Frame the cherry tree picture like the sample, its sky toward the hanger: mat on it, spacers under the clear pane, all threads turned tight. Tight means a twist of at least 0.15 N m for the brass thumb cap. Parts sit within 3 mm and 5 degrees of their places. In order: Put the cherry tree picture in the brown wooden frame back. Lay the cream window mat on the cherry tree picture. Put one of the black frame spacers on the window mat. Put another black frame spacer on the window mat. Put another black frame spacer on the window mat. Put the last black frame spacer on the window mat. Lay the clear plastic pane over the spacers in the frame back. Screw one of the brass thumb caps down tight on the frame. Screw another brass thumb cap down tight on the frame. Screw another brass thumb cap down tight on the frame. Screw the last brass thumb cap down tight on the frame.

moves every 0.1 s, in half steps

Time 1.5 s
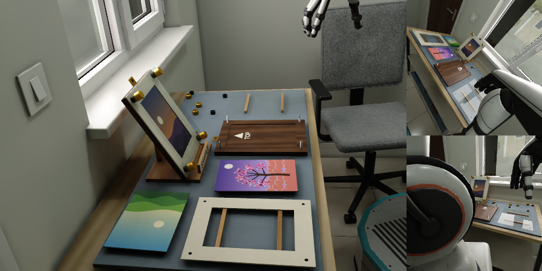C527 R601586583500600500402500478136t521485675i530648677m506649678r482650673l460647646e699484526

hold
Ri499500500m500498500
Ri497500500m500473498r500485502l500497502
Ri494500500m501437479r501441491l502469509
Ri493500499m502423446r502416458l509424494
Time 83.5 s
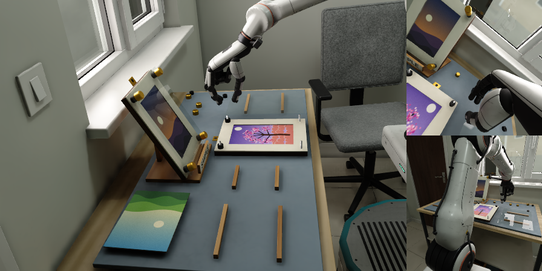C527 R507632571502600498402502522030t521541677i534592678m509592678r486557594l470555585e636541541

R506498587502562499500
R507500591504566499500
R509498595504568499500
R509498601504572499500
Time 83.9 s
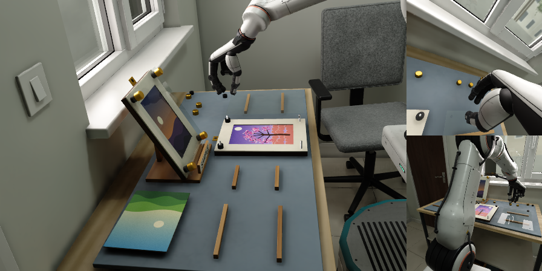C527 R509632591501600497425503566030t521541677i534592678m509592678r486557594l470555585e632543543

R508498605504576499500
R507498608504578499500
R508500604504574499500
R506504583503560497500
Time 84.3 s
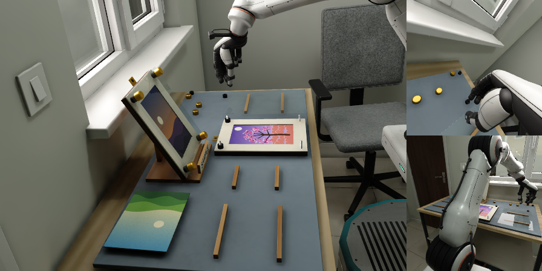C527 R510632614499600497472503596031t521541677i534592678m509592678r486557594l470555585e620550549

R507508559503544497500
R503512531502524499500
R501516508
R502512499
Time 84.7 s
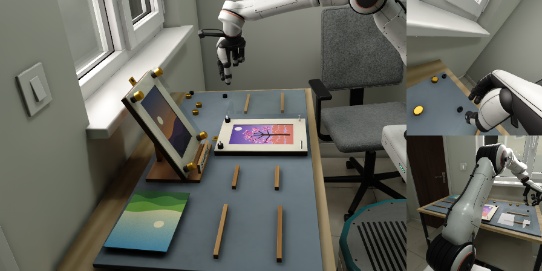C527 R510634622499600498493502600031t521541677i534592678m509592678r486557594l470555585e614556552

hold
hold
hold
R495518498
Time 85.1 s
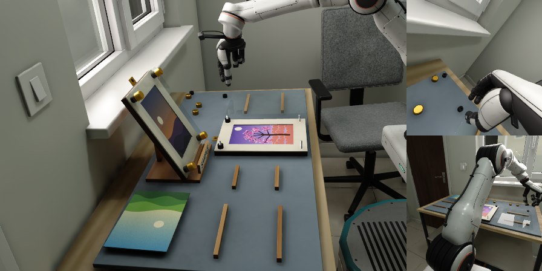C527 R510635622499600498492502600031t521541677i534592678m509592678r486557594l470555585e614556552

R489538498
R487546498
R489540500
R495532498
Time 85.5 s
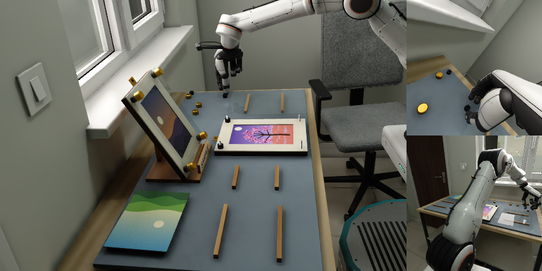C527 R507645622500600498492502600031t521541677i534592678m509592678r486557594l470555585e610559553

R499526498
R502520499
R502514499
hold
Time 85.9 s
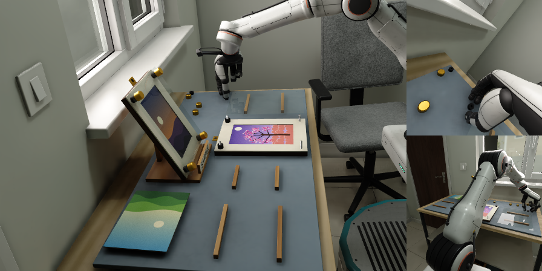C527 R507649622499600498492502600030t521541677i533592678m509592678r486557594l470555585e609560554

R502502499
hold
Rt500505500i500494500m500495500
R502502499499500498500
Rt500505500i500494500m500495500
Rt500504500i500492499m500495500
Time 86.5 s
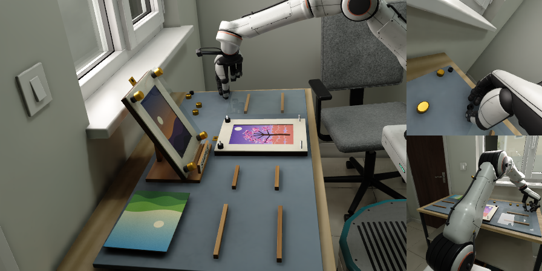C527 R507649622500600499492501600022t522545677i534589679m509587678r486557594l470555585e609560554

Rt500504500i500492499m500495500
Rt500504500i500492499m500494500
Rt500504500i500493500m500494500
Rt500504500i499493499m500494500
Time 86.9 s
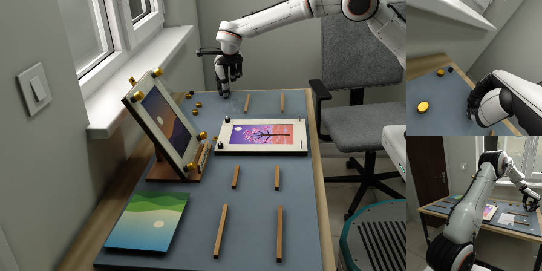C527 R507649622500600499492501600011t522550677i534583679m509581678r486557594l470555585e609560554

Rt500504500i499492499m500494500
Rt500502499i499496498m500499499
Rt500506498i499495498m500498498r500501498l500500498
Rt501510497i499495498m499497498r500500496l501500496
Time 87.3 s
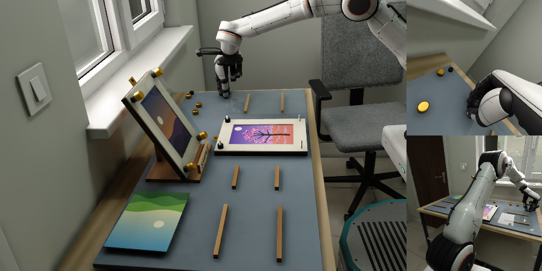C527 R507649622500600499492501600008t521550677i534580679m509578678r486557593l470555585e609560554

Rt501511497i499494498m499496498r500500496
Ri498493498m500495498r500500496l501501496
Rm500495498r500500496l501501496
Rr500500496
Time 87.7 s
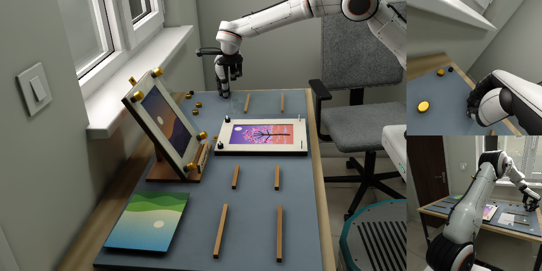C527 R507649622500600499492501600006t521552676i534580679m509578678r486557588l470556579e609560554

Rr500501496l500501497
R503494497r500501496l500501497
R503482497
R502454499m500496498r499501496l500501497
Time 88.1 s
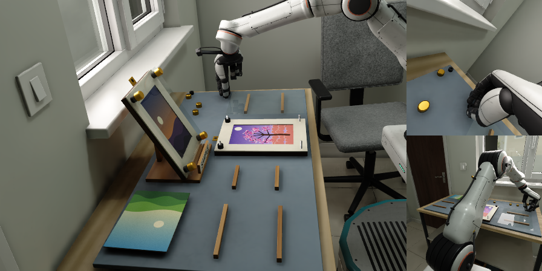C527 R507648622500600498492502600006t521551677i534580679m509577678r487558583l470557576e609560553

R502422499
R506414487
R514426467r500502499l500501498
R523454441
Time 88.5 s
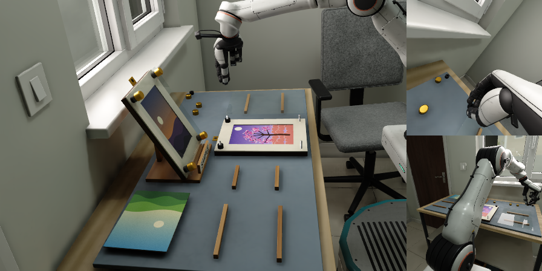C527 R508632619500600498492502600006t521551677i534580679m509577678r486559580l469559573e613556551

R535478415
R541496400r499502499
R542498398
R542500398
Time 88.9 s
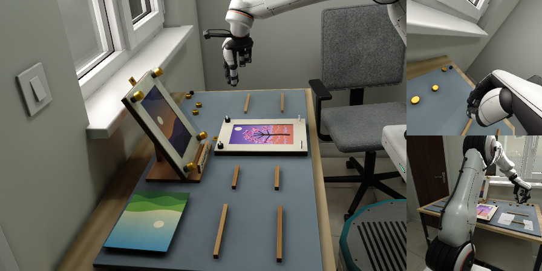C527 R516629599499600499492501600006t521551677i534580679m509577678r486561579l469559572e624547542

R542500398
R542500398
R541500396
R542500398
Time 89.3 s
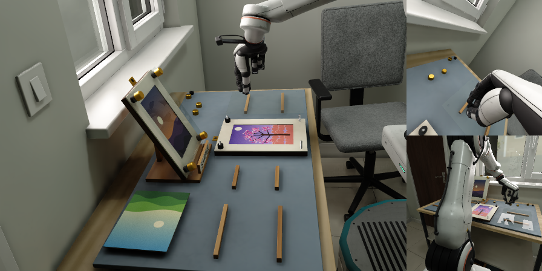C527 R525629577499600499492501600006t521551677i534580679m509577678r485561579l469559572e634541534

R542500400
R544500397
R542500398
R540500398
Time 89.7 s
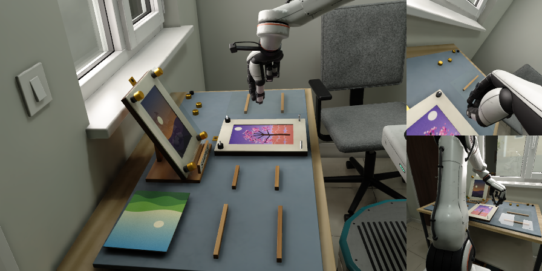C527 R534629555499600499492501600006t521551677i534580679m509577678r485561579l469559572e642538529

R541500400
R542500398
R542500398
R542500398
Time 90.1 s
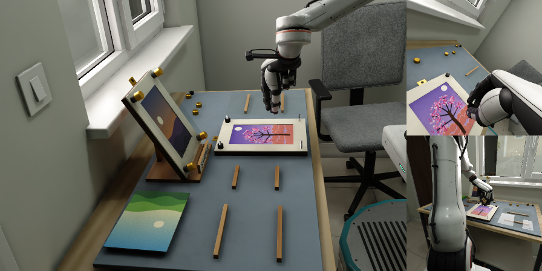C527 R543629533499600500492500600006t521551677i534580679m509577678r485561579l469559572e648537526

R542500398
R539500401
R537500404
R534500418
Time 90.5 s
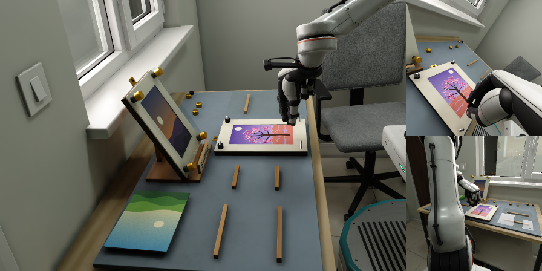C527 R551629511499600500492500600006t521551677i534580679m509577678r485561579l469559572e649537522

R526502437
R516504462
R507510483
R501510497
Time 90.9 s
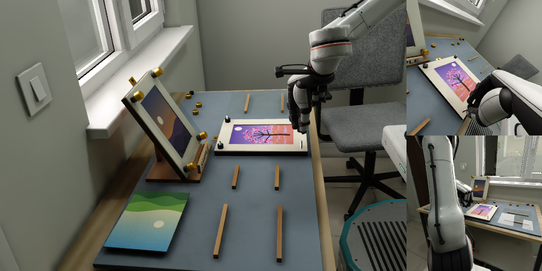C527 R555630501500600499492501600006t521551677i534580679m509577678r485561579l469559572e649537520

hold
hold
hold
hold
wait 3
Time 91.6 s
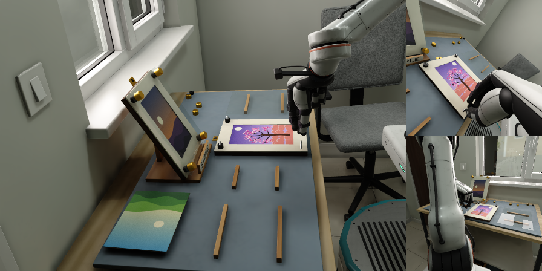C527 R555631501500600499492501600006t521551677i534580679m509577678r485561579l469559572e649537520

R503514503
R506528504
R508530505
R506524506
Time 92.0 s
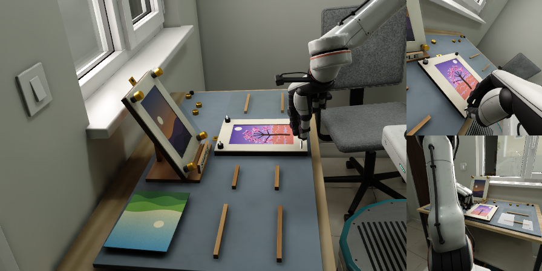C527 R556635502500600499492501600006t521551677i534580679m509577678r485561579l469559572e648537520

R503516503
R503512501t501511496i499494498
R503510501
R501508502
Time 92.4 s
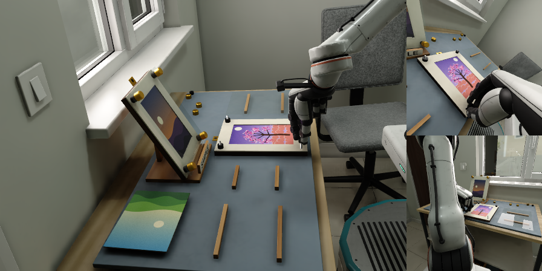C527 R556639502500600499492501600006t521551676i534579679m509577678r485561579l469559572e648537519

R501504502
hold
hold
hold
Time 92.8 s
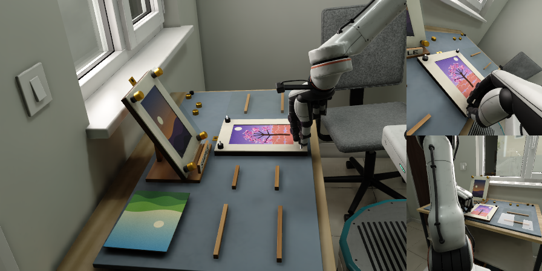C527 R556640502500600499492502600006t521551676i534579679m509577678r485561579l469559572e647537519

R501508502
R501520502
R503522501
R503514501t501508498i499496499m500498499
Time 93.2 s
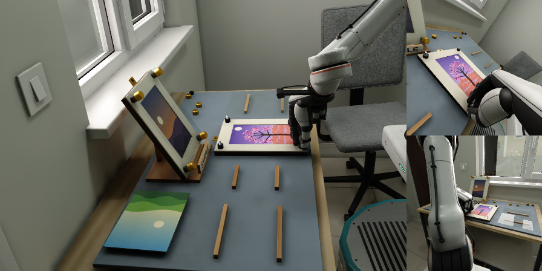C527 R556643502500600499492501600006t521551676i534579679m509577678r485561579l469559572e646538518

R501506502t500503500i500499500m500499500
R501502502t500499500i500501500m500501500
Rt500499500i500502500m500501500
Rt500499500i500503500m500502500
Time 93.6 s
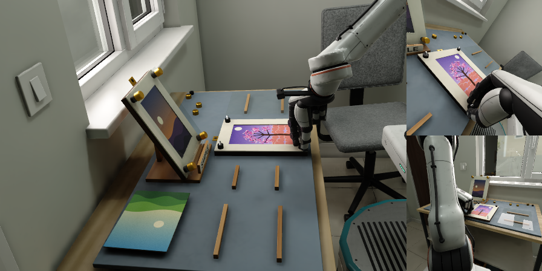C527 R556644502500600499492501600009t521549677i534580678m509579678r485561579l469559572e646538518

Rt500498500i500504500m500503500
Rt500494500i500509500m500508500r500499502l500499502
Rt500492500i500512500m500512500r500500505
Rt500495500i500512500m500508500r500498505l500499506
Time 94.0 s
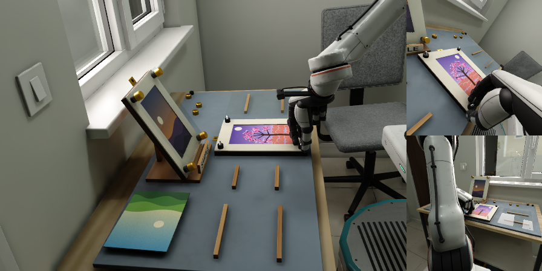C527 R556644502500600499492501600024t521543677i534588678m509588678r486561583l468558574e646538518

Rt500499500i500509500r500497509l502496506
Rl501498508
Rr500501505
Ri500501501r500500503l500501504
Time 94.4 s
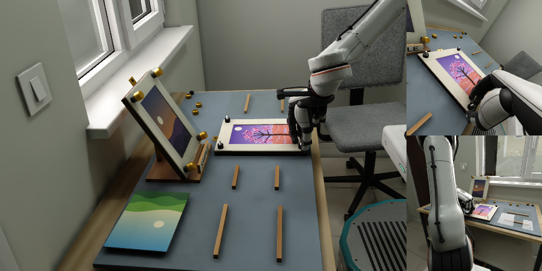C527 R556644502500600499492501600028t521543677i534594677m509590678r486559591l469556582e646538518

Ri500499501r500500503
Rr500499502l501500502
R501498502i500498501r500499502
R501484504i500498500
R497464510i500497500
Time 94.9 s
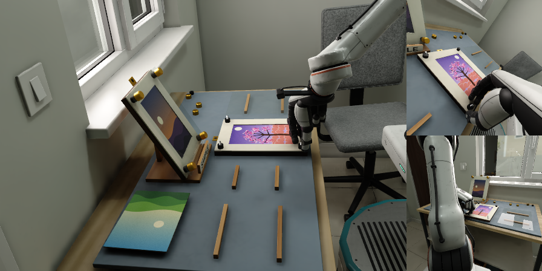C527 R556643502500600499492501600027t521543677i534592679m509590678r486557594l470556585e646538519

R490442520
R482432534501500502500
R470450558502498506500t501504499i500497499m500498499r500500499l501500499
R460478578503498509500t500502500i500498500m500498500r500501500l501500500
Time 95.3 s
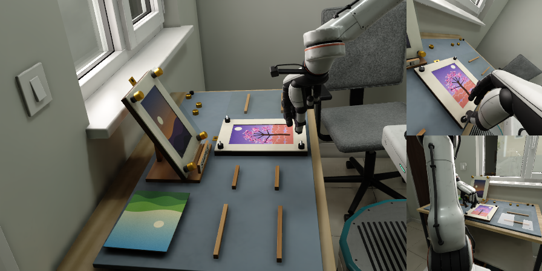C527 R552631509498600499492501600025t521544676i534589678m509590678r486557594l470556584e650537522

R457496588505498513500t501503499i500498499r500500499
R457500592505496515500t500500501i500499500r500500501
R456500595505496515500t500502500i500499500r500500499
R453500594505498515500t500505499i500497500m500498499r500501497l500500497
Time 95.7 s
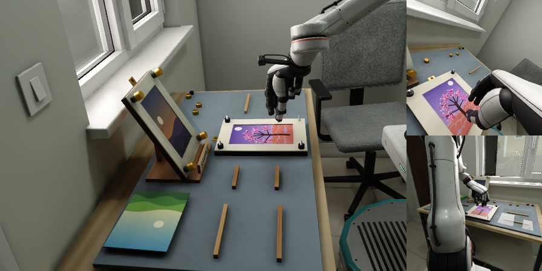C527 R541630529489599501489498599021t521546677i534587678m509588678r486557594l470556585e651536526

R455502593507498514500t500501500i500499500m500499500r499500500l500499500
R455502593507496514500t500504499i500499499m500497499r500500499l500500499
R455500593507496514500t500498500i500501500m500501500r500500502l500500502
R455500593505498515500t500502500i500498500m500499500r500500499l500500499
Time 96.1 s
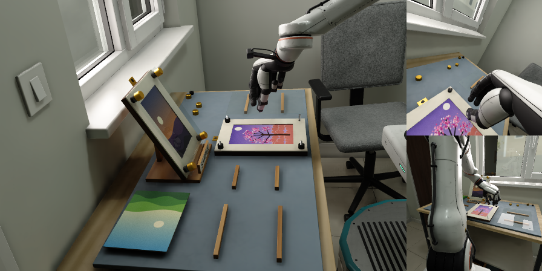C527 R531631549480598504487493599015t522549676i534586677m509586677r486557593l470556584e649536528

R457500592505498515500t500499501i500500501m500499501r500500501l500500501
R455502593507498514500i500501500m500500501
R455502593507498514500t500505499i500498499m500497499r500500498l501500499
R453502594506496517500t500501500i500499500m500499500r500500501l501500500
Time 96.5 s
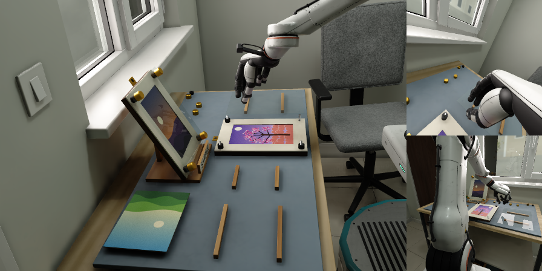C527 R520631569472596507485489598015t522549676i534585678m509586678r486557593l469556584e645537531

R455502593505496515500t500504499i500498500m500498499r500500499l501500499
R455500593507498514500t500499501i500500501m500499501r500500502l500500501
R455500593507498514500t499500500r500500501
R456502590506498517500t500503499i500498499m500498499r500500498l500500499
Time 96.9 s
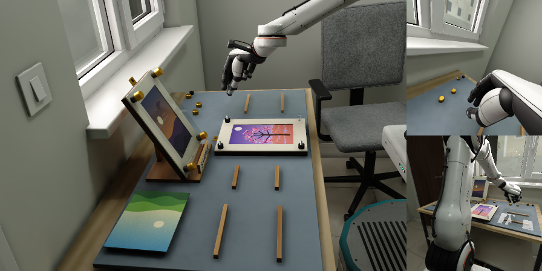C527 R509631589463592509484484597012t521551676i534584678m509584678r486557594l470555584e638540536

R455502593506498517500t500501500i500499500m500499500r500500501l501500500
R454502591505498515500t500500501i500498500m500498500r500500501
R453504581505498513500t500501500m500499500r500500501
R451508571506498511500t500499500m500499500l500500501
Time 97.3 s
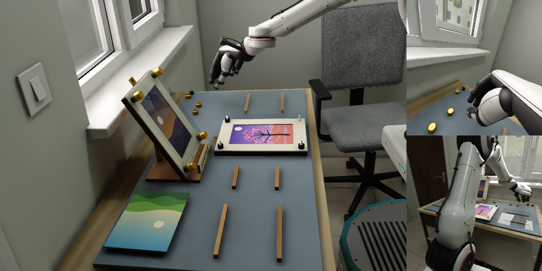C527 R498632609454588510483480597008t521552677i534582678m509582678r486557594l470555584e629544543

R450510561t500499500
R449512552502500506500
R446514545
R445516541
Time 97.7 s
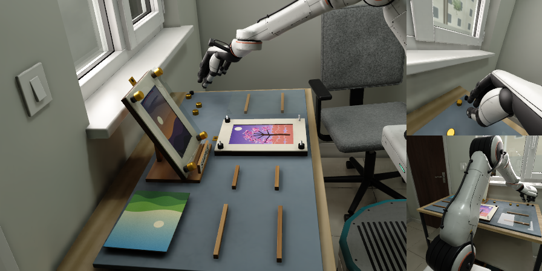C527 R487635621451587511483478596009t521552676i534582678m509581678r486557594l470555585e619551549

R449516535
R456514531
R469508520
R481504511
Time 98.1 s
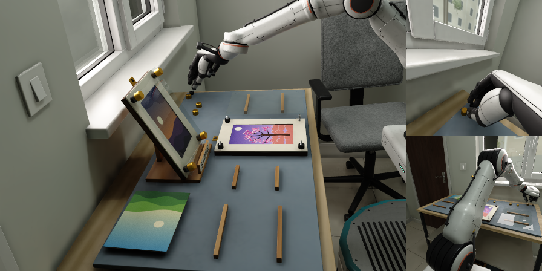C527 R477638627452587511483478596009t521551677i534582678m509581678r486557594l470555585e610559553

hold
R498500501
hold
hold
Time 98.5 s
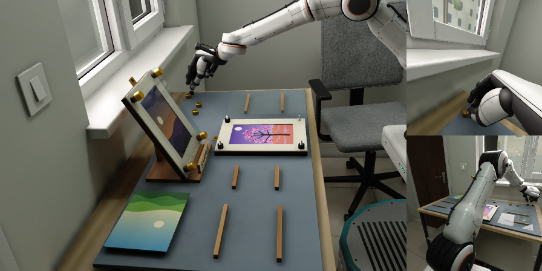C527 R476638628451586511483478596009t521551677i534582678m509581678r486557594l470555585e609560554

hold
hold
R501498497
hold
R503496497
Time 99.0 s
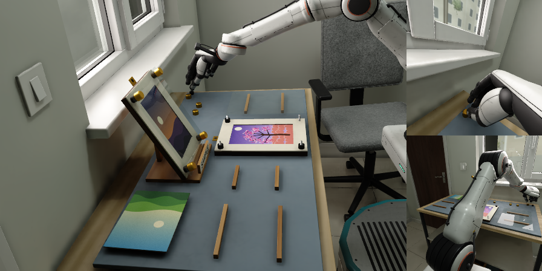C527 R476639628451586511483478596009t521551677i534582678m509581678r486557594l470555585e609560554

hold
hold
hold
R484506502
R465512504
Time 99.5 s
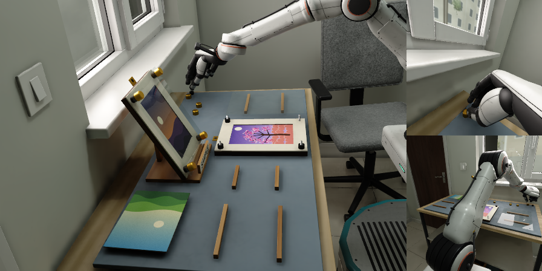C527 R475639628451586511483478596009t521551677i534582678m509581678r486557594l470555585e608561554

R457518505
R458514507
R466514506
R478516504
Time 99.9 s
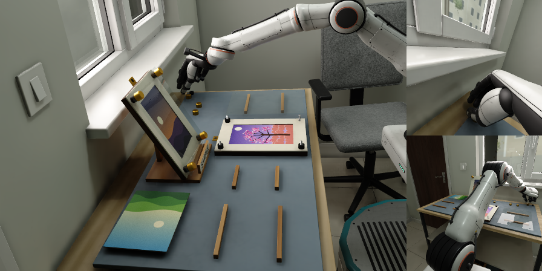C527 R466643629451587511483478596009t521551677i534582678m509581678r486557594l470555585e601570556

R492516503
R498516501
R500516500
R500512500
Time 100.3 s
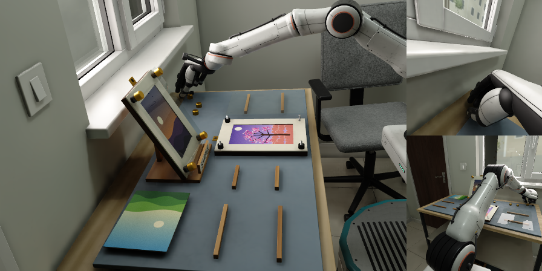C527 R464647629451586511483478596009t521551677i534582678m509581678r486557594l470555585e599572556

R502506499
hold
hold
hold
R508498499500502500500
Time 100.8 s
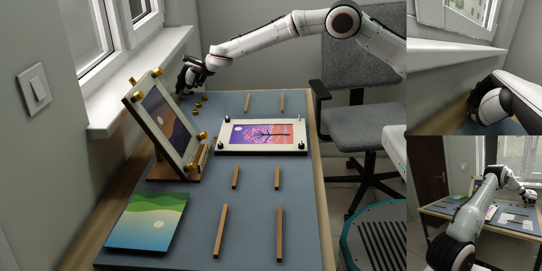C527 R464648629451586511483478596009t521551677i534582678m509581678r486557594l470555585e599573557

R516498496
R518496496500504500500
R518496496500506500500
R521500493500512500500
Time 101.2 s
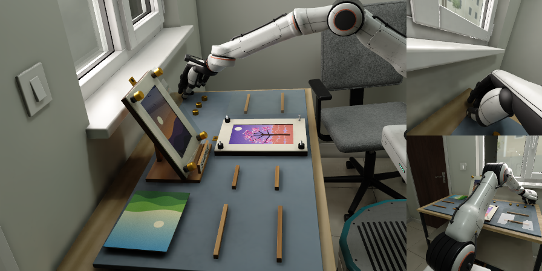C527 R467648629451586513486478597009t521552677i534582678m509581678r486557594l470555585e600570556

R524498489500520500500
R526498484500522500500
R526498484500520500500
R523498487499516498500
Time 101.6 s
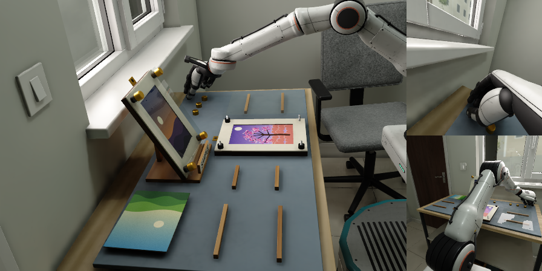C527 R473648627453586520501478597009t521552677i534582678m509581678r486557594l470555585e601568552

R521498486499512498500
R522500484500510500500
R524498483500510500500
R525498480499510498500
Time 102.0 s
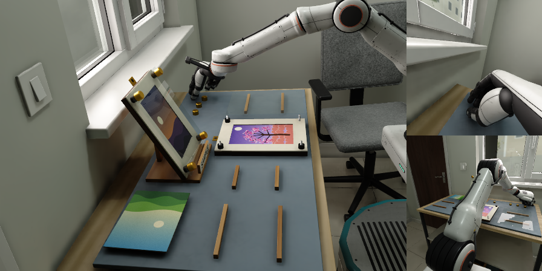C527 R477648624455586524509478597009t521552677i534582678m509581678r486557594l470555585e602566550

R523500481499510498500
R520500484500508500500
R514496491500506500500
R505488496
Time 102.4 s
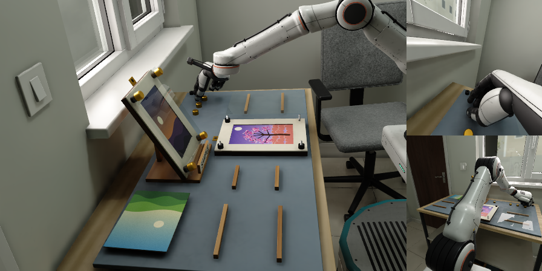C527 R481648621456586527515478596009t521552677i534582678m509581678r486557594l470555585e603564547

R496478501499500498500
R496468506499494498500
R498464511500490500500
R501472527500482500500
